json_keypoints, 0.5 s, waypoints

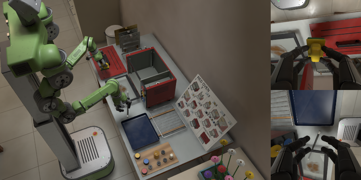R 395 -147 131, 24 1 -97, -97 0 -24, 30, tips 18 -23 147, 18 23 147, -18 23 147, -18 -23 147. L 387 298 141, 30 -5 -95, 14 99 0, 34, tips 18 23 147, 18 -27 148, -18 -19 146, -18 17 145. Base. Camera 163 -1070 1442, 21 60 -77, 93 -38 -5
{"right": {"points": [365.8, -148.2, 247.5, 418.9, -147.4, 137.0, 370.4, -147.5, 125.0], "thumb": [18.4, -23.2, 147.0], "index": [18.4, 22.8, 146.6], "middle": [-18.4, 22.5, 146.7], "ring": [-18.4, -22.8, 146.6]}, "left": {"points": [350.5, 303.0, 255.5, 390.7, 324.1, 141.2, 383.0, 271.1, 141.3], "thumb": [18.1, 22.7, 147.1], "index": [18.4, -26.9, 147.5], "middle": [-18.4, -18.5, 146.0], "ring": [-18.4, 16.8, 145.4]}, "base": [0.0, 0.0, 0.000]}

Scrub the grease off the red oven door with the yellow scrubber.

{"right": {"points": [365.7, -146.9, 247.7, 418.9, -146.5, 137.2, 370.4, -146.7, 125.2], "thumb": [18.4, -23.5, 146.1], "index": [18.4, 23.0, 146.7], "middle": [-18.4, 22.4, 146.8], "ring": [-18.4, -23.0, 146.7]}, "left": {"points": [355.3, 287.4, 252.9, 394.2, 301.4, 138.6, 389.2, 263.1, 138.8], "thumb": [18.1, -7.3, 133.1], "index": [18.4, 17.1, 125.5], "middle": [-18.4, 16.8, 125.9], "ring": [-18.4, -16.4, 126.3]}, "base": [0.0, -0.1, 0.000]}
